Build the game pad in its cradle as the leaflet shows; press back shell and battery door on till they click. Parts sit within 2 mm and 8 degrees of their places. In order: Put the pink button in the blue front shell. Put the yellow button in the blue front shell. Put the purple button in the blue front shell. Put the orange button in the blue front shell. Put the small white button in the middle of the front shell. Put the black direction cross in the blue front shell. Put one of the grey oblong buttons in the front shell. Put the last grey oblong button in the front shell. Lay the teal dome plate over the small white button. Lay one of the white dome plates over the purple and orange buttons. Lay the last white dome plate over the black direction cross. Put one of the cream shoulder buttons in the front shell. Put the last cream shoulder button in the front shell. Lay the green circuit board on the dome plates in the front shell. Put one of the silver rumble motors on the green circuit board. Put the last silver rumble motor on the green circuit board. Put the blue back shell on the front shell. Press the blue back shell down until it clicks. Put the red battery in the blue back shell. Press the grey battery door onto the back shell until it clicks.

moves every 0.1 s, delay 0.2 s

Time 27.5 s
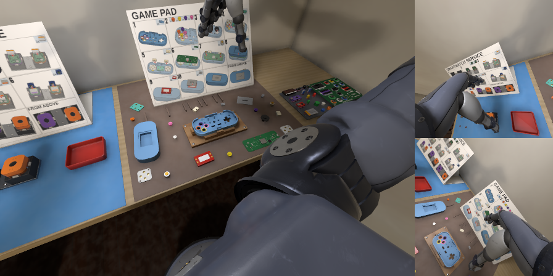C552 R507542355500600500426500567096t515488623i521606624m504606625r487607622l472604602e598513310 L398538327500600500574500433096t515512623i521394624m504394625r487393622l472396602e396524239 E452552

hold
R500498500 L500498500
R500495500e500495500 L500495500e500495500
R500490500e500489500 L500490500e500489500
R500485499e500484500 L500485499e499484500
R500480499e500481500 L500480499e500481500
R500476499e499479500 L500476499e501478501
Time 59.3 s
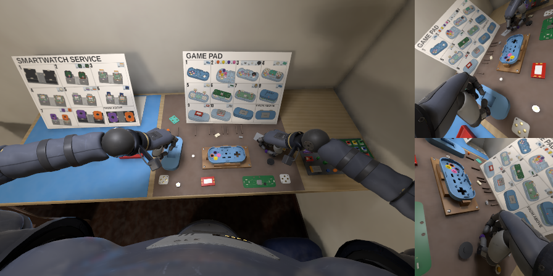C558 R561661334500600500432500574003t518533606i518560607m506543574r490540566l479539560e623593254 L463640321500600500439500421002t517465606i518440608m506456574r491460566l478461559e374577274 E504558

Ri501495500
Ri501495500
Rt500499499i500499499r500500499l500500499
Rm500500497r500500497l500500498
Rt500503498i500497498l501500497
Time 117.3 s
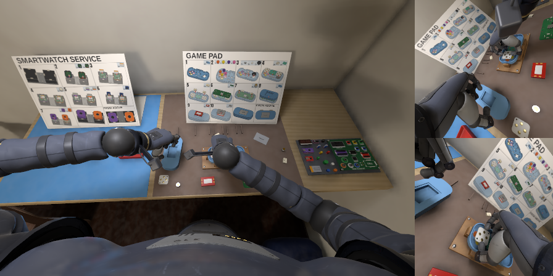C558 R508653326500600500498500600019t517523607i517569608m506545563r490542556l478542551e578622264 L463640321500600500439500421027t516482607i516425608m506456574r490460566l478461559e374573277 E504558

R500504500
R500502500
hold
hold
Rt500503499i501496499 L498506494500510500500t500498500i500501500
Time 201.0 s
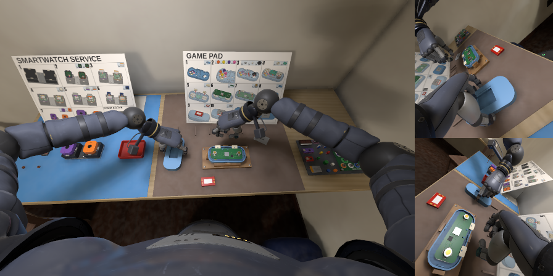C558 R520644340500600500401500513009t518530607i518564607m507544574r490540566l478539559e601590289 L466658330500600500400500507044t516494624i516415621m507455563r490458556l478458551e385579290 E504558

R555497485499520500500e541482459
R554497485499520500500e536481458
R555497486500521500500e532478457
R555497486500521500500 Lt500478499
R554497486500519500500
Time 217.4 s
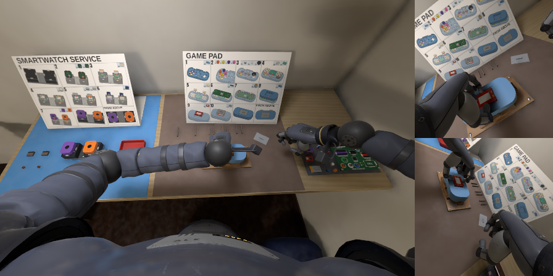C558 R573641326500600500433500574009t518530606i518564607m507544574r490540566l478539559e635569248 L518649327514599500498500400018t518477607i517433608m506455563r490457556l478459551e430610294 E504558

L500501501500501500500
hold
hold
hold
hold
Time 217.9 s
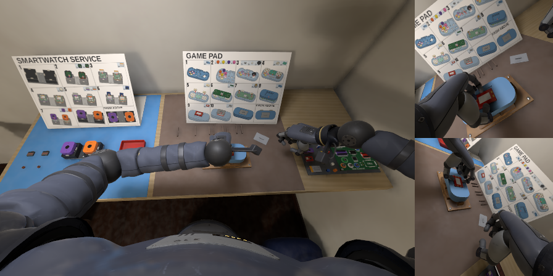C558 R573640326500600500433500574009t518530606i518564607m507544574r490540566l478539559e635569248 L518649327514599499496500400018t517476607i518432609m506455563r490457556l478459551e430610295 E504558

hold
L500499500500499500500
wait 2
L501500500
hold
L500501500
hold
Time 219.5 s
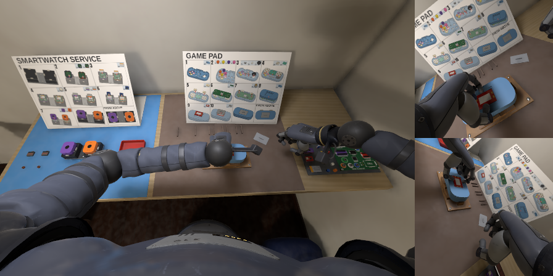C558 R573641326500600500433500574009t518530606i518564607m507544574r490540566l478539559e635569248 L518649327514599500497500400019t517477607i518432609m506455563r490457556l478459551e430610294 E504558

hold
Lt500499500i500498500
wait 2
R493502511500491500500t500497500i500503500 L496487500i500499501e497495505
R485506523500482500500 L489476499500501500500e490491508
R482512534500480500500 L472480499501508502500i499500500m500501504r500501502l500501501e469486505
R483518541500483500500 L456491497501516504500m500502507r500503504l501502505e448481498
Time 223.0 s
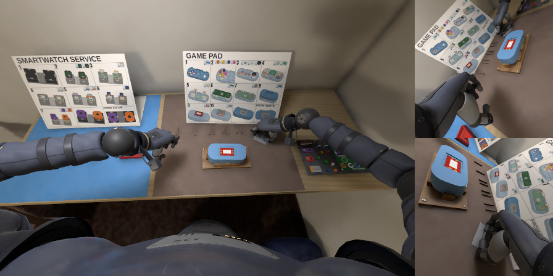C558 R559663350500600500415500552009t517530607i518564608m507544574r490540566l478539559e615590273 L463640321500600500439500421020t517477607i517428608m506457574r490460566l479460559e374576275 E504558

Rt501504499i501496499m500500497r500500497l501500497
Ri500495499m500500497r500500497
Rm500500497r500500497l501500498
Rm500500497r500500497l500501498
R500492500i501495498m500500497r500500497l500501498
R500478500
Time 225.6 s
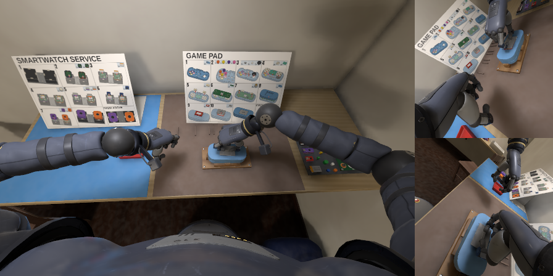C558 R518647327500600500400500502009t518530607i518562608m507545563r490543555l478542551e606590284 L463640321500600500439500421020t517477607i517428608m506457574r490460566l479460559e374576275 E504558

R500501499500499500500
hold
R500501500
hold
hold
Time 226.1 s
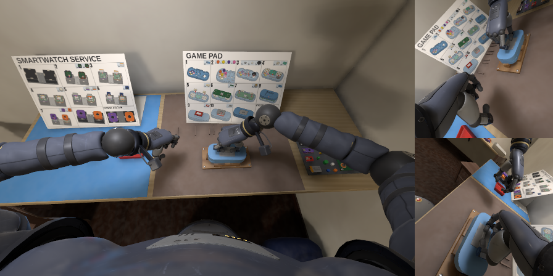C558 R518649327500600500400500500009t518530607i518563608m507545563r490543555l478542551e606591284 L463640321500600500439500421020t517477607i517428608m506457574r490460566l479460559e374576275 E504558

R500503500
R500506500
R500508500
R500509500
R500511500
R500513500
R500514499
R500516499
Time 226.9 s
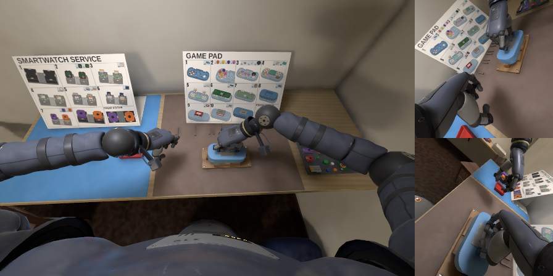C558 R518650327499600500400499500009t518530606i518563607m507545563r490543555l478542551e605591284 L463640322500600500439500421020t517477607i517428608m506457574r490460566l479460559e374576276 E504558

hold
hold
R500507499t500502500i500497500
R500499499t500500501i500499500
R500495499t500498500i500501500
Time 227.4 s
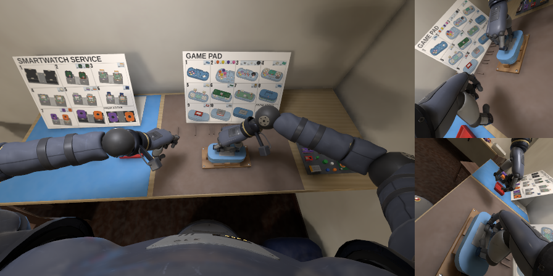C558 R518650328499600501400499500009t518530605i518563606m507545563r490543555l478542551e605592285 L463640322500600501439500421020t517477607i517428608m506457574r490460566l479460559e373576276 E504558

R499490500t500497500i500503500
R500481499t500495500i500505500
R502474499500501500500t498489500i498512500m500499505r500498504l501498503
R511468498500505500500t496485508i497519511m500499506r500499503l501497504
R523467496500511500500t497483515i497520517m500500506r500498507l500499504
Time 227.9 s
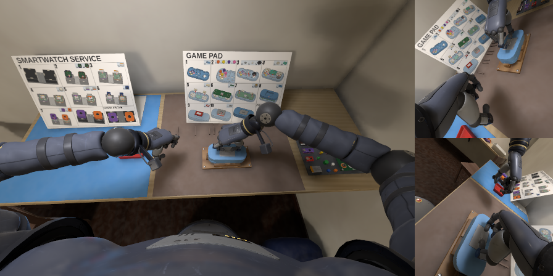C558 R518645327500600500400500500013t518527606i518566607m507545563r490543555l478542551e606590284 L463640321500600500439500421020t517477607i517428608m506457574r490460566l479460559e374576275 E504558

R537474493500518500500t499486515m499500506r500499504l500499502
R546483490500524500500t500492509i500505506m499500505l500500502e538478463
R550488490500526500500m500499504r500500502
R550489490500526500500t500499501r500500502l500500502
R549489490499525500500t500499500m500500501r500500502
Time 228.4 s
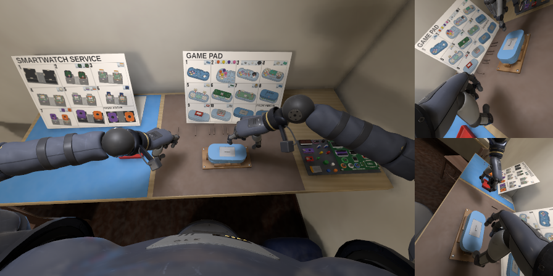C558 R533631324500600500403500525046t515506622i514589624m506544572r490541562l478540555e621580273 L463640321500600500439500421020t517477607i517428608m506457574r490460566l479460559e374576275 E504558

R547490491499524500500m500500501r500500502l500500502
R539492493500520500500r500500502
R529494494500515500500
R515496497500508499500l501500501
R505499500
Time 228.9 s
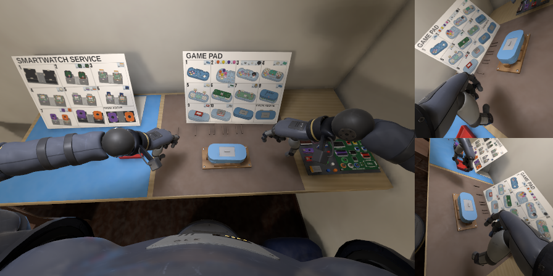C558 R558625319500600500424500565047t515505623i515589624m506543574r490541565l478540558e635567250 L463640321500600500439500421020t517477607i517428608m506457574r490460566l479460559e374576275 E504558

hold
Rl500499501
hold
hold
hold
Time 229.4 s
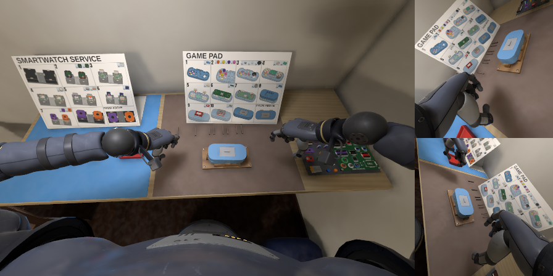C558 R562624318500600500429500570047t515504623i515589624m506543574r490541566l479539559e636564246 L464640321500600500439500421020t517477607i517428608m506457574r490460566l479460559e374576275 E504558

hold
hold
hold
hold
hold
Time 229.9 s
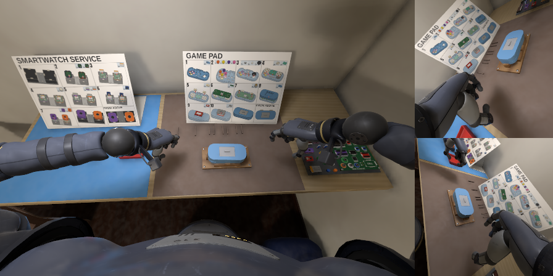C558 R562624318501600500429500570047t515504623i515589624m506543574r490541566l478539560e636564247 L463640321500600500439500421020t517477607i517428608m506457574r490460566l479460559e374576275 E504558

hold
hold
hold
hold
hold
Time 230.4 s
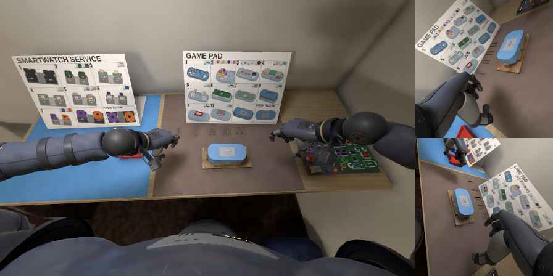C558 R562624318501600500429500570047t515504623i515589624m506543574r490541566l478539560e636564247 L463640321500600500439500421020t517477607i517428608m506457574r490460566l479460559e374576275 E504558

done
